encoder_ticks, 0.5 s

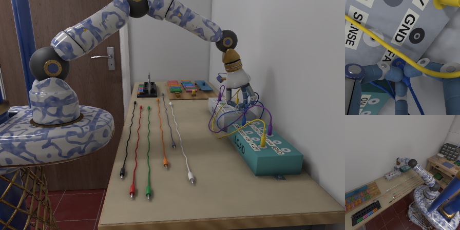R joints -26 51 -30 74 28 42 -8, 706 85 928, 34 -1 -94, 94 0 34, 6, tips 0 -8 130, 11 4 133, -12 5 133. Torso joints 539. Base. Camera 361 -862 1215, 8 95 -31, 100 -8 0
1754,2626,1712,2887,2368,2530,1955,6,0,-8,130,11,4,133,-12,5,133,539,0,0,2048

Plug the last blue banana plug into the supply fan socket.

1757,2631,1715,2888,2370,2524,1953,0,0,0,124,-7,-4,118,7,-4,118,539,0,0,2048
